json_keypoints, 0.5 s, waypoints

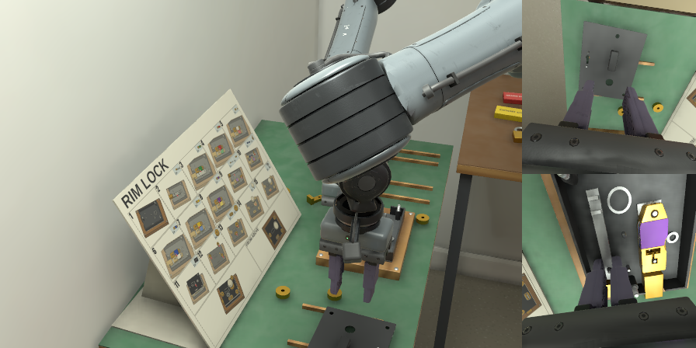R 315 8 36, -1 0 -100, -100 0 1, 11. L 257 265 132, 0 0 -100, 100 -7 0, 40. Base. Camera 124 1078 826, 27 -81 -52, -95 -31 -2
{"right": {"points": [315.9, 7.3, 156.3, 330.8, 7.7, 36.2, 299.6, 7.9, 36.4]}, "left": {"points": [256.3, 265.8, 252.2, 286.7, 263.3, 132.4, 226.9, 267.5, 132.1]}, "base": [0.0, 0.0, 0.000]}

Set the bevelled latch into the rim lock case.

{"right": {"points": [315.7, 7.4, 154.8, 338.1, 7.9, 34.7, 291.9, 8.1, 35.0]}, "left": {"points": [256.3, 265.9, 252.4, 286.6, 263.4, 132.5, 226.9, 267.7, 132.3]}, "base": [-0.1, 0.1, 0.000]}
